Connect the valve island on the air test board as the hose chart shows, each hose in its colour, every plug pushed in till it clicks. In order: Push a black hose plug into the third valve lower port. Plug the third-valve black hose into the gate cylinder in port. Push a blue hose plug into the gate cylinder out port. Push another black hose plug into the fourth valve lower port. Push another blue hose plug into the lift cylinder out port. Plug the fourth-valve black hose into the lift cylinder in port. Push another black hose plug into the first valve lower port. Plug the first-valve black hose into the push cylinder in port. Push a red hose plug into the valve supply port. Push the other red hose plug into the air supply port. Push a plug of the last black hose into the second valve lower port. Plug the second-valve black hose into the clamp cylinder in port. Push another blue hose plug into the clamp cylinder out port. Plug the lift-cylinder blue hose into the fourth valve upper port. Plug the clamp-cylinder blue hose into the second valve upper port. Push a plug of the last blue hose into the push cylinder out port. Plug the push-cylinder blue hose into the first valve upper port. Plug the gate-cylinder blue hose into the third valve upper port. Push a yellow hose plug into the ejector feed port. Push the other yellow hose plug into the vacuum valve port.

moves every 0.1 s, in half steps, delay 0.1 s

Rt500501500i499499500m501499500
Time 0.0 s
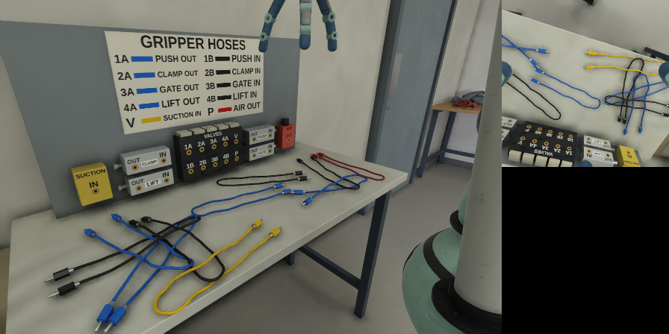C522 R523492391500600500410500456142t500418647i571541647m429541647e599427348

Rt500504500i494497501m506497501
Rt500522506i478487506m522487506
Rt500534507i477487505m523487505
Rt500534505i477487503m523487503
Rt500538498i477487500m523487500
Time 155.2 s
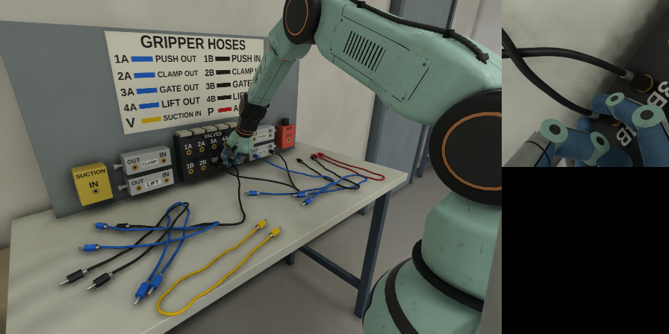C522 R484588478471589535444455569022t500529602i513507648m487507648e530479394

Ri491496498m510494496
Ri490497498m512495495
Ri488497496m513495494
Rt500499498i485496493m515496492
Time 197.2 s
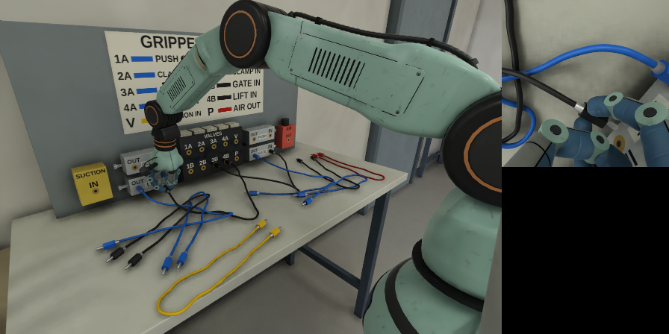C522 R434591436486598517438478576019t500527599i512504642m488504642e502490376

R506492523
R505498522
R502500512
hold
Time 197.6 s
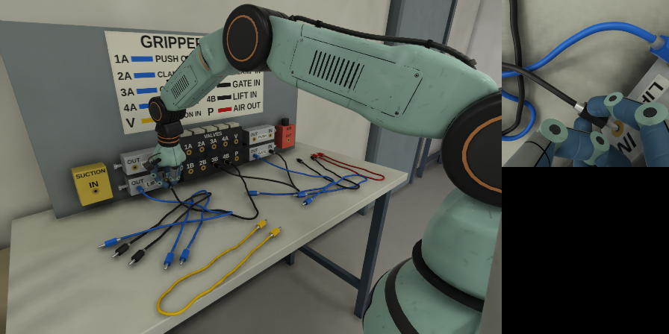C522 R435590440486598517438478576019t500527599i512504642m488504642e503491378

hold
hold
hold
hold
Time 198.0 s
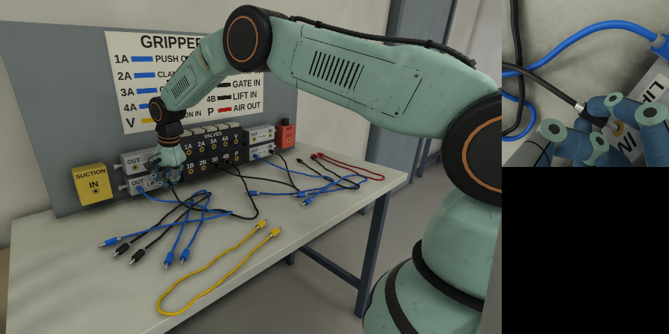C522 R435590440486598517438478576019t500527599i512504642m488504642e503491378

hold
hold
hold
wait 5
R497504505
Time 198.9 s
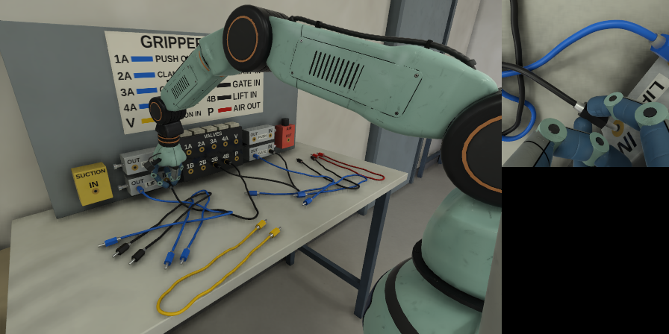C522 R435590440486598517438478576018t500527599i512504642m489504642e503491378

R498506507
R498506507
R500504506
R500504506
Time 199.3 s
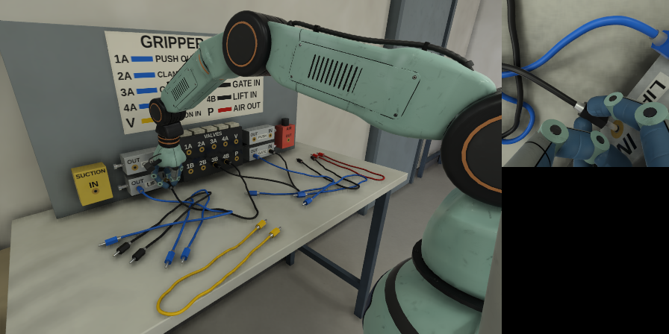C522 R435591442486598517438478576018t500527599i512504642m489504642e502493379

hold
R499502504
R499504504
R499504504
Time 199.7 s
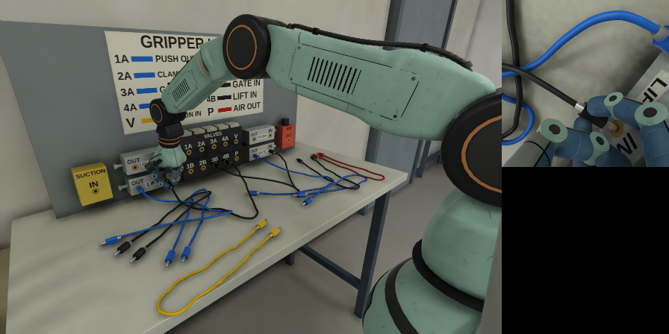C522 R435592443486598517438478576018t500527599i512504642m489504642e502494379

R499502504
R500500500
hold
hold
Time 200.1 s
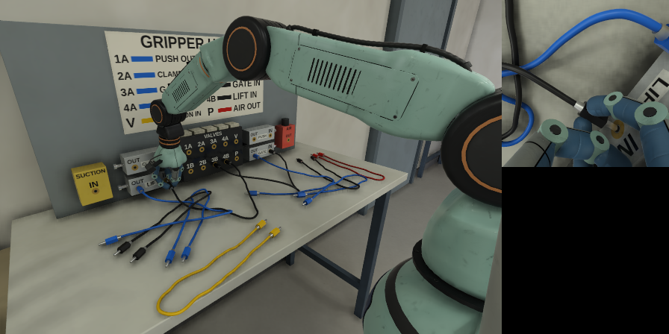C522 R435592443486598517438478576018t500527599i512503642m489503641e502495379

hold
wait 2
R499496503508500506500
R499494503514500512500
R500492500515500514500
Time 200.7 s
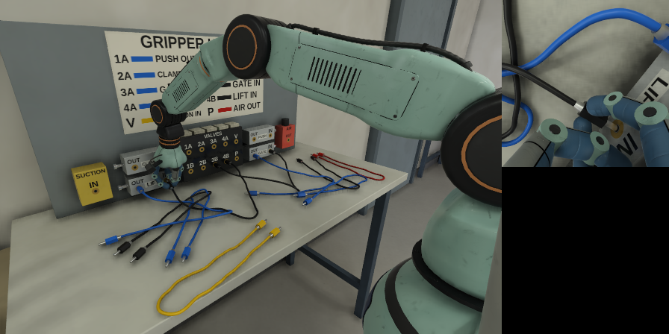C522 R435592443485597519439475575018t500527599i512503642m489503641e503493379

R502490499517500513500
R502490499517500513500
R500490500514500512500
R500494500509500508500
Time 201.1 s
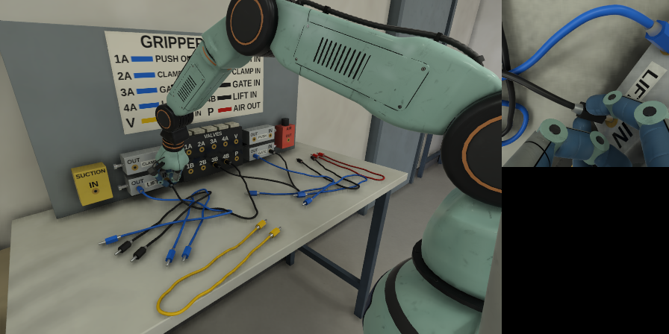C522 R435590443475592531442460571018t500527599i513502642m489503641e505484376

hold
R498498501
hold
hold
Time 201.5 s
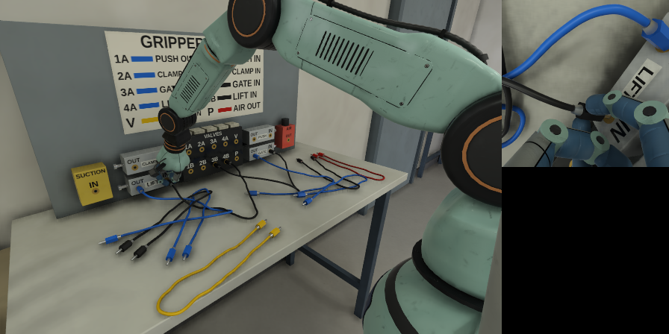C522 R435589443472590534443456570019t500527599i513502642m488502641e505482376

R500498500
R501496502501500502500
R497496505
R492496509
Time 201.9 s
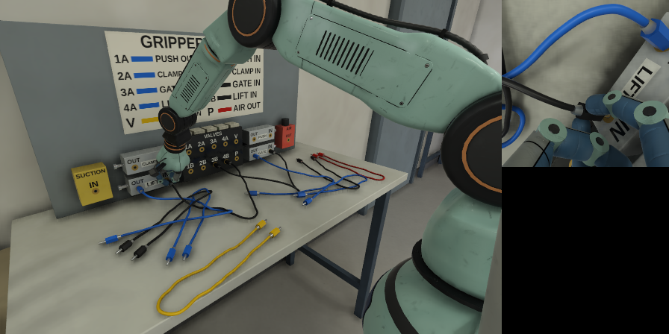C522 R435589443472590534444456570019t500527599i513502642m488502641e506482376

R489496512
R490496514
R492498513
R491498511
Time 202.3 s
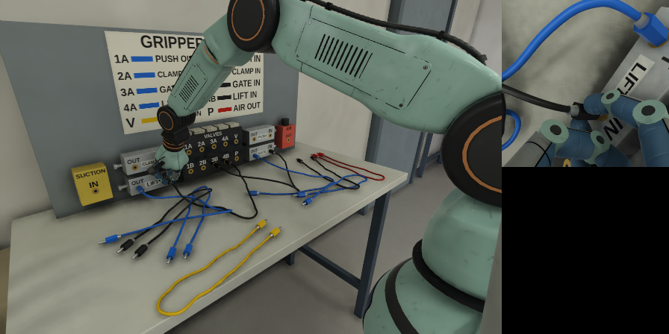C522 R433589445472590534443456570019t500527599i513500641m488500641e505483376

R492498509
hold
R500498500
R504498494
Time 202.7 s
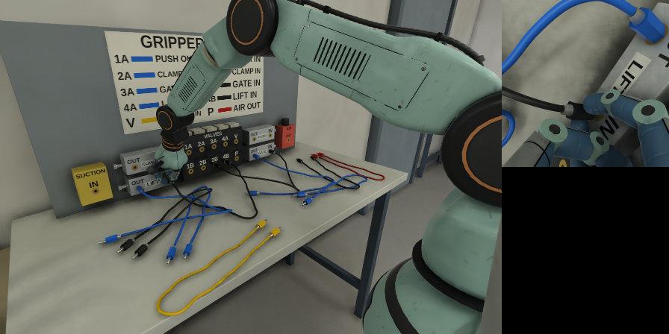C522 R433589446472590534444456570019t500527599i513500641m488501641e505485377

hold
hold
hold
hold
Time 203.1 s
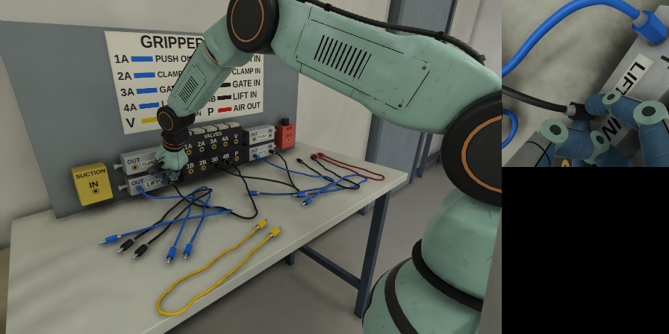C522 R433589445472590534444456570019t500527599i512501642m488502642e505484376

hold
hold
hold
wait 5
R508498491494500496500
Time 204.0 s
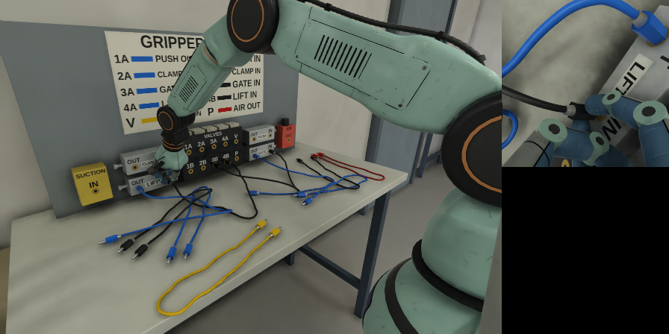C522 R433589445472590534444456570019t500527599i512502642m488502642e505484376

R512498479488500489500
R510502472485500486500
R503510470482500485500
R496512470482500485500
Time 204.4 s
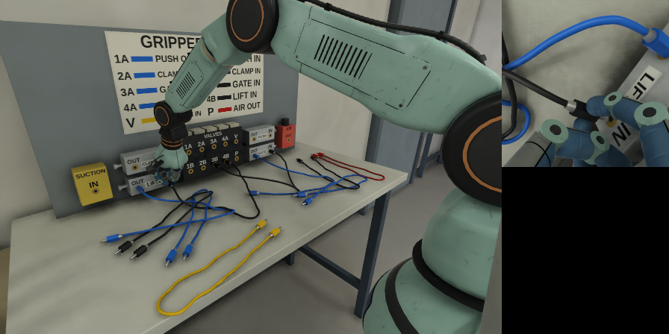C522 R435589440479594526441466573019t500527599i512503642m488504642e505484376

R493510473483500487500
R494506483
R499502496497500497500
hold
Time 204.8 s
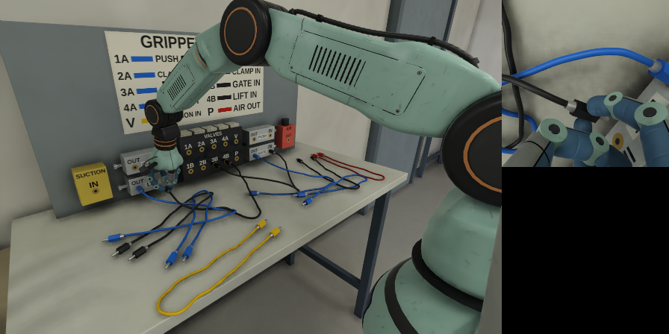C522 R434591435486597517439478576019t500527599i512504642m488504642e502489376

hold
R500500500
R503496497
R513478487503496503500
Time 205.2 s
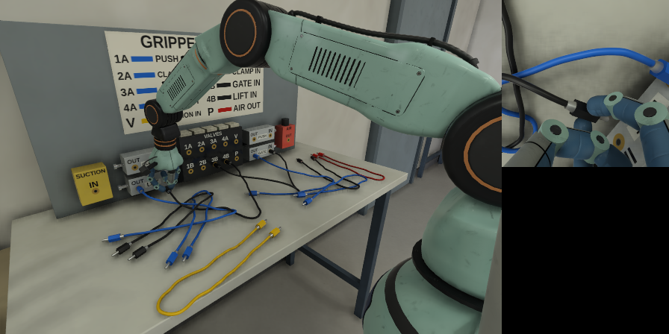C522 R434591435486598517439478576019t500527599i512504642m488504642e502489376

R525460479504492505500
R541456476506488506500
R548468478507488508500
R540506487507490508500
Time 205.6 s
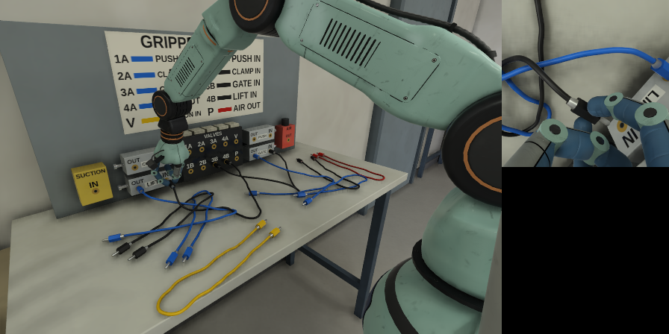C522 R440583431481596520435472570019t500527599i512505642m488504642e507477373

R528546495506490506500
R515564499505490503500
R504562501504494501500
R502550499503498501500
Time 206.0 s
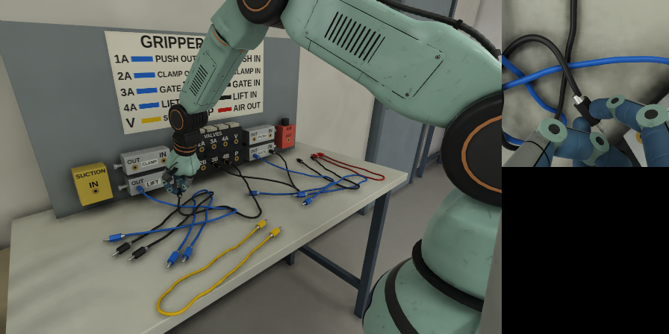C522 R445592430476594523431467565019t500527599i510508642m487503642e509473373

R502536499
R501518502
hold
R500500500
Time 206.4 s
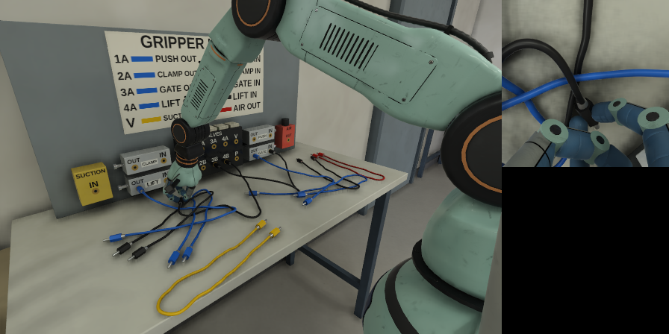C522 R446599430475594523431466564019t500527599i508511642m488499641e507478375

hold
hold
hold
hold
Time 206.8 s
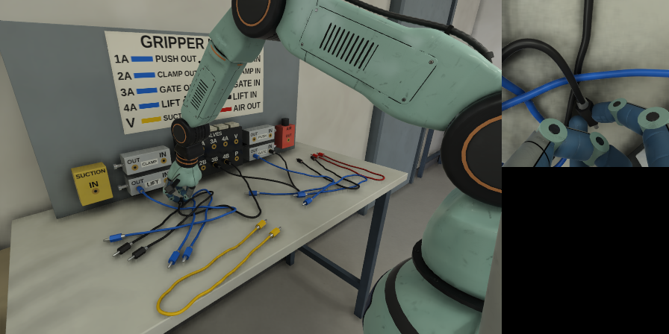C522 R446599430475594523431466564019t500527599i508511642m488499641e507478375

hold
Rt500501502i506503499m494504499
Rt500500499
Ri506503499m494504499
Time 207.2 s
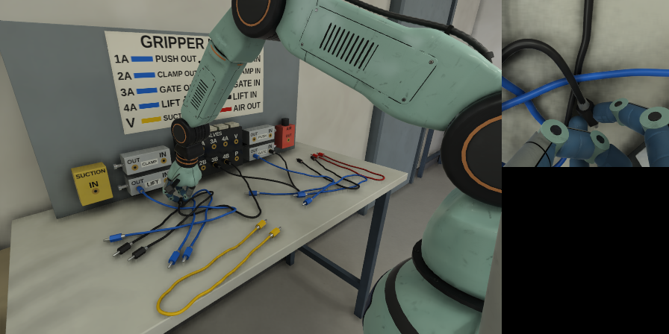C522 R446599430475594523431466564022t500528600i510512641m486500640e507478375

Ri506503499m494503499
Ri507502498m493504499
Rt500500501i507502498m493504500
Ri508503499
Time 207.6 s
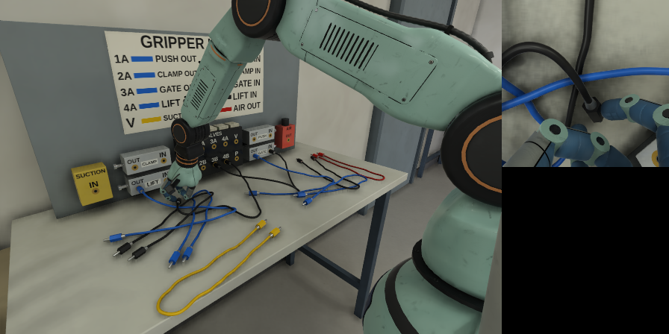C522 R446599430475594523431466564032t500527598i518516639m479504639e507478375

Rt500501502i508504502m498501501
Rt500501502i504503504
Rt500501502i497499503
Rt500500502i493498502
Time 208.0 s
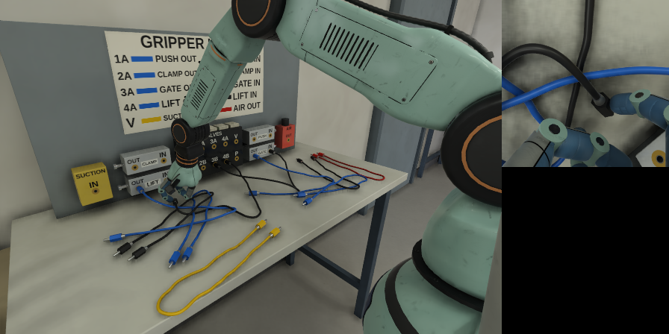C522 R446599430475594523431466564041t500528601i525520641m475506640e507478375

Rt500500501i492498501
Ri491496499
Ri491494497
Ri493493495
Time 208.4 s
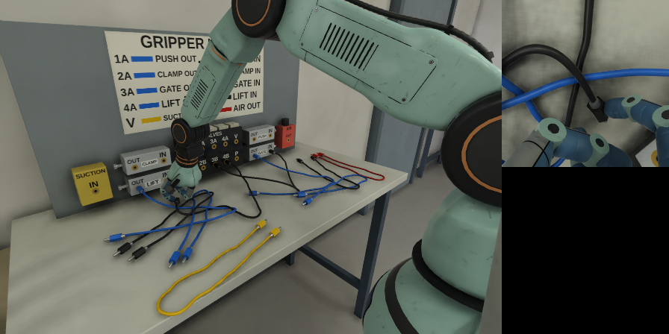C522 R446599430475594523431466564036t500528602i516518642m476506640e507478375

Ri500495497
Ri507498498
Ri509500499
Ri510502501
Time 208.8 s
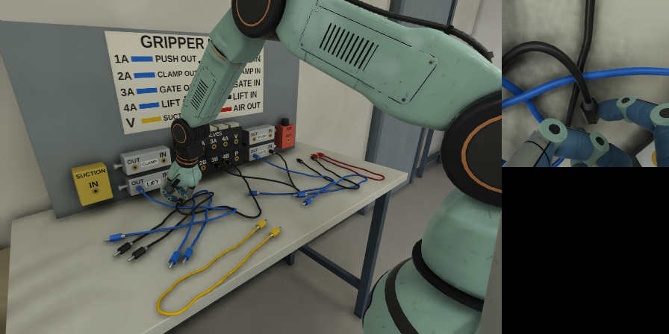C522 R446599430475594523431466564034t500528602i516513639m476506640e507478375

Ri510506503
Ri506508504
Ri499508503
Ri491505502
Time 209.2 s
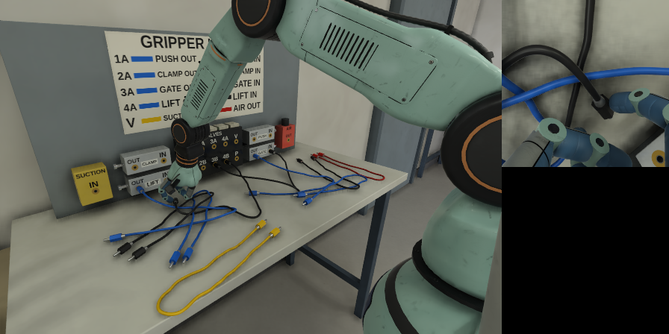C522 R446599430475594523431466564042t500528602i526520642m476506640e507478375

Ri490501500
Ri490496498
Ri490488495
Ri495485495
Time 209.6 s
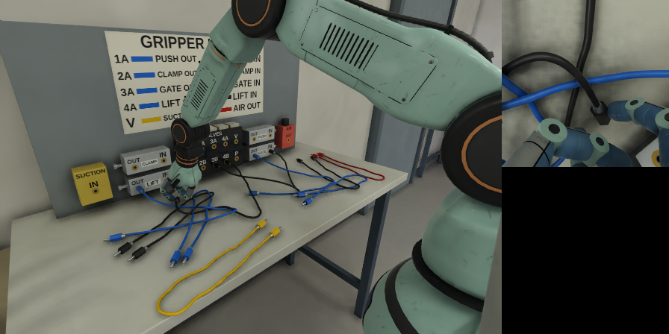C522 R446599430475594523431466564038t500528602i516522642m476506640e507478375

Ri499487496
Ri506491498
Ri511499500
Ri510505503
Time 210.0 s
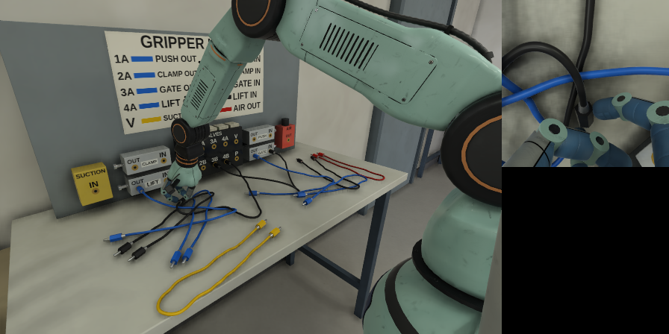C522 R446599430475594523431466564031t500528602i516507638m476506640e507478375

Ri508514504
Ri502512503
Ri497505501
Ri495499500
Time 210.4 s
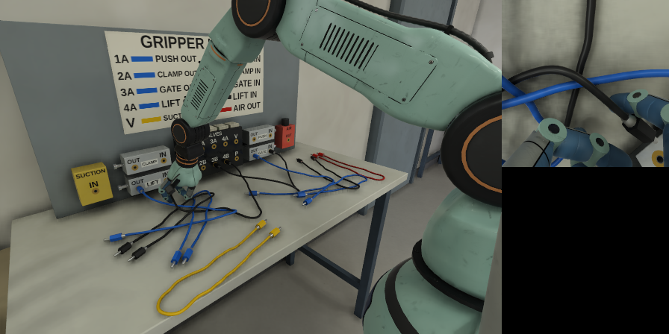C522 R446599430475594523431466564040t500528602i524520641m476506640e507478375

hold
hold
hold
hold
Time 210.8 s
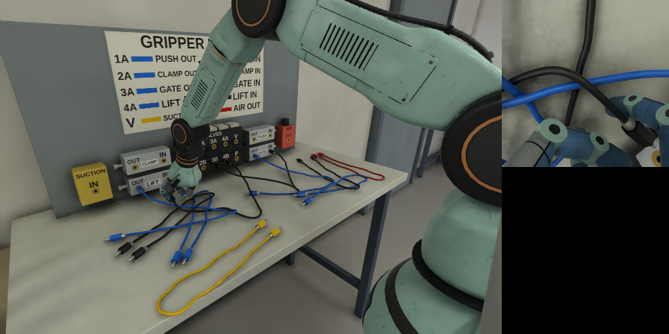C522 R446599430475594523431466564037t500528602i520518641m476506640e507478375

hold
hold
R497478499503520501500
R493456498508542504500
R486446496510552505500i499499499
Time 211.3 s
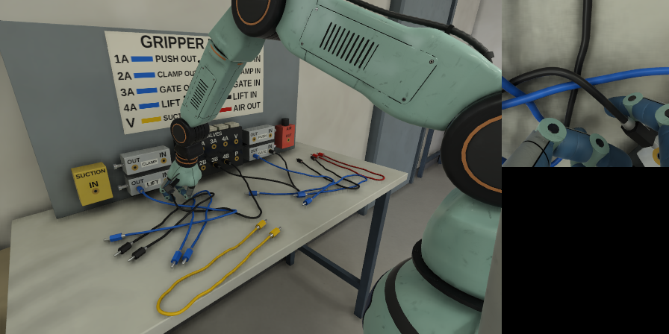C522 R445597430476594526436465568037t500528602i519518641m476506640e507477374

R482446495510556505500
R477448495508554504500
R477456495508546504500
R485474499505528503500
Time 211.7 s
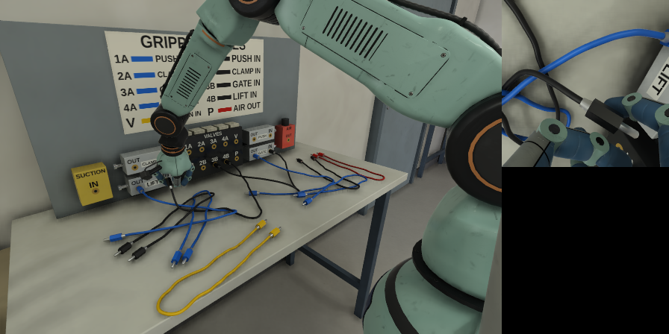C522 R442585429486591539467458585036t500528602i519517641m476506640e505472367

Ri500500501
R500500500500502500500i500498503m503502503
Ri498495502m506502502
Ri498495502m507502502
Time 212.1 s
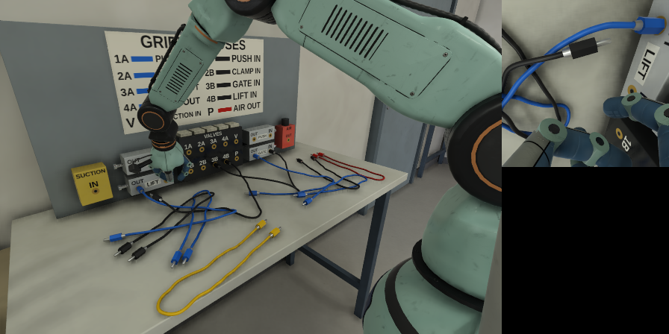C522 R440582429490590543479456587036t500528602i519517642m476507641e504472365

Ri500496502m504502502
Ri501498502m502502502
Ri502499503m500502503
Ri501500502m499501503
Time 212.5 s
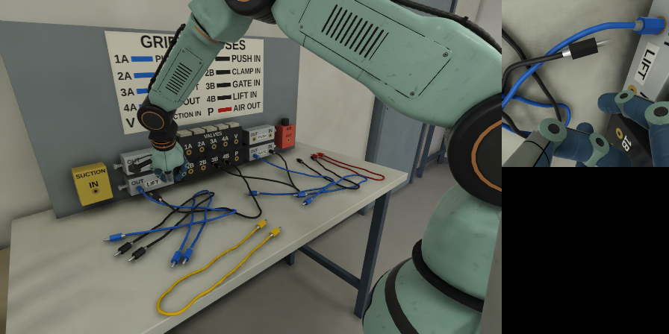C522 R440582429490590543479456587032t500528602i519511645m482511645e504472365

hold
hold
hold
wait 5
R494498494496474499500
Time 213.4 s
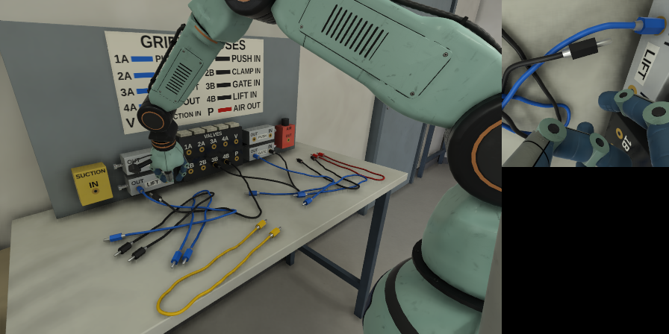C522 R440582429490590543479456587033t500528602i520511646m481511647e504472365

R487494485489450497500
R489492485491442499500
R489494485496440501500
R489494485501442504500
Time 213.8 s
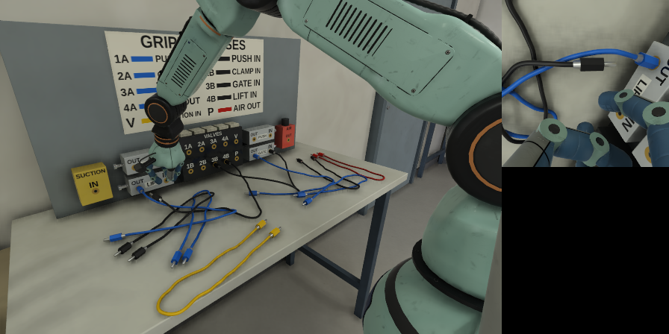C522 R437581426477592532449460576033t500528602i520511646m481511647e507470366

R486492483504444505500
R477488476506460504500
R470488468505476503500
R479492475
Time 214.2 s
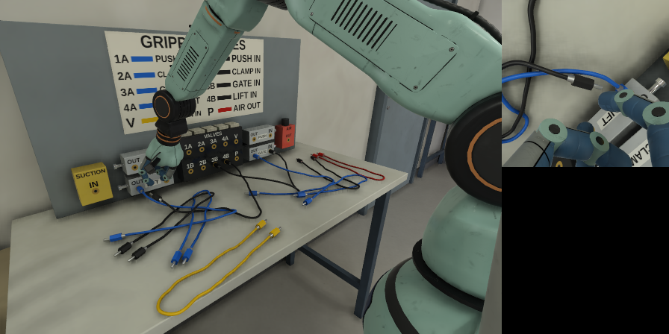C522 R433579422465590526428456554033t500528602i520511646m481511647e509467367

hold
hold
hold
R508512506487496500500
